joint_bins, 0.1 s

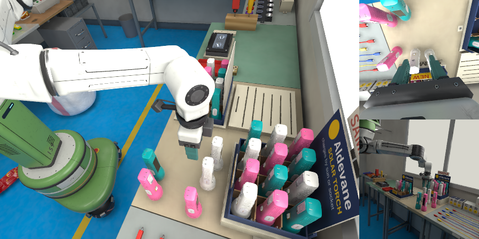R joints 75 90 -106 93 89 -74 37, 795 -344 169, 0 0 -100, 31 95 0, 51. Torso joints 518. Base. Camera 786 -618 630, -5 63 -78, 99 -6 -11

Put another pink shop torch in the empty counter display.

130 129 127 118 133 129 113 138 127 128 128 128
